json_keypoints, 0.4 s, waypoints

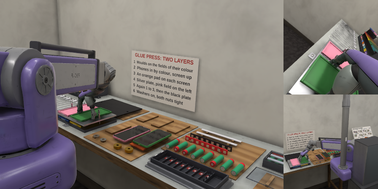R 498 372 850, 0 1 -100, 0 100 1, 79, tips 15 1 122, 24 95 122, 7 94 123, -8 29 64, -17 31 56. Base. Camera -128 -519 1237, 71 65 -27, 68 -73 2
{"arm": {"points": [497.3, 370.6, 969.9, 497.3, 322.4, 849.5, 497.8, 420.9, 850.4], "thumb": [15.3, 0.9, 122.2], "index": [24.3, 94.7, 121.8], "middle": [6.6, 94.3, 122.9], "ring": [-8.1, 28.7, 64.3], "little": [-17.1, 31.0, 56.4]}, "base": [0.0, 0.0, 0.000]}

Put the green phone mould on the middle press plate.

{"arm": {"points": [496.8, 371.5, 970.0, 497.1, 321.2, 850.0, 498.0, 422.1, 850.1], "thumb": [15.4, -0.1, 122.2], "index": [24.2, 95.8, 121.7], "middle": [6.5, 95.4, 122.9], "ring": [-9.0, 28.7, 64.3], "little": [-16.5, 31.0, 57.3]}, "base": [0.4, 0.2, 0.000]}
